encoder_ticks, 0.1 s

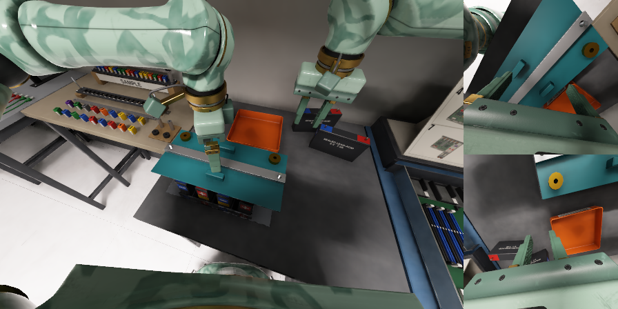R joints 127 37 -106 105 -102 103 -135, 477 -162 200, 1 0 -100, 24 97 0, 34. L joints 114 26 -90 116 139 -109 47, 396 63 176, 1 0 -100, 98 21 1, 110. Torso joints 279. Base. Head 4 53. Camera 165 5 455, 60 4 -80, 7 -100 0
3488,2472,844,3238,887,3222,514,34,3345,2343,1022,3368,3626,807,2588,110,279,0,0,2048,2092,2651

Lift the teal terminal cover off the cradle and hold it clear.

3490,2472,844,3239,888,3224,514,34,3305,2319,1060,3376,3622,768,2446,110,277,0,0,2048,2093,2651
